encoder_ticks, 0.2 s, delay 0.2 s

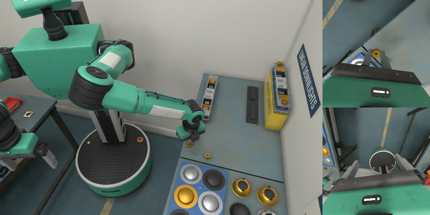R joints 110 11 -90 82 -72 96 -107, 577 39 1114, 0 0 -100, 0 -100 0, 110. L joints 112 -5 121 122 -95 -55 92, 369 526 860, 0 0 -100, -37 93 0, 26. Torso joints 584. Base. Camera 880 430 1633, -69 -2 -72, 3 100 -6
3295,2173,1028,2985,1234,3146,826,110,3317,1990,3422,3436,971,1421,3099,26,584,0,0,2048

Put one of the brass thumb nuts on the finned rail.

3295,2172,1028,2984,1234,3146,825,110,3356,2059,3335,3495,938,1395,3135,22,584,0,0,2048
